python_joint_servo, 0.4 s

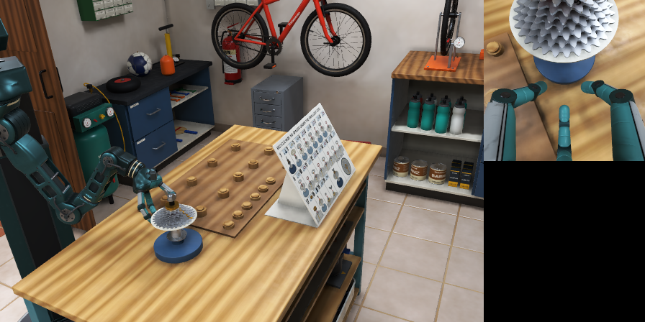R joints -53 18 126 -11 -80 154, 430 326 65, 57 3 -82, -37 -88 -29, 52, tips 0 -41 152, 34 20 152, -19 11 149. Torso joints 565. Base. Camera 1623 -67 849, -77 46 -45, 54 84 -7
arm.servo_j([-0.931, 0.309, 2.194, -0.196, -1.403, 2.688])
arm.gripper.move(0.052)
arm.move_thumb(0.000, -0.041, 0.152)
arm.move_index(0.034, 0.020, 0.152)
arm.move_middle(-0.019, 0.011, 0.149)
torso.move(0.565)
base.move(0.000, 0.000, 0.000)

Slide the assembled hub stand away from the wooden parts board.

arm.gripper.move(0.038)
arm.move_middle(0.001, 0.000, 0.137)
